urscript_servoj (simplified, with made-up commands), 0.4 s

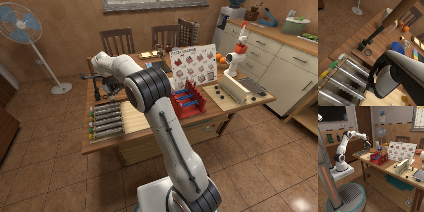R joints -19 35 74 -24 63 5, 708 235 81, -31 0 -95, 95 2 -31, 0, tips 24 56 155, 27 76 157, 9 62 105, -14 57 94, -30 55 85. Torso joints 367. Base. Head -18 46. Camera 19 133 675, 66 -21 -72, -30 -95 0
servoj([-0.3375, 0.6077, 1.2862, -0.4188, 1.0932, 0.0808])
rq_move(255)
set_thumb([0.024, 0.056, 0.155])
set_index([0.027, 0.076, 0.157])
set_middle([0.009, 0.062, 0.105])
set_ring([-0.014, 0.057, 0.094])
set_little([-0.030, 0.055, 0.085])
set_torso([0.367])
set_base([0.000, 0.000, 0.0000])
set_head([-0.3082, 0.8002])

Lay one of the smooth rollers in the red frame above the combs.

servoj([-0.3671, 0.6528, 1.2232, -0.4331, 1.1070, 0.1097])
rq_move(248)
set_thumb([0.024, 0.045, 0.155])
set_index([0.025, 0.088, 0.157])
set_head([-0.3063, 0.8005])
